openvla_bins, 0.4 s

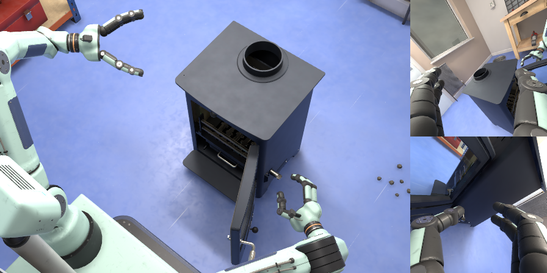R 289 177 1772, -28 -63 73, 62 -69 -36, 59, tips 0 -43 176, 15 39 178, -15 39 178. L -211 -290 1610, 100 0 5, 1 100 -7, 152, tips 0 92 177, 15 -91 178, -15 -91 178. Camera 2017, -5 -49 -87

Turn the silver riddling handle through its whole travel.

127 134 196 131 157 116 103 128 128 128 128 128 128 128 128 128 128 128 128 128 128 128 255 128 128 128 128 128 128 128 128 128
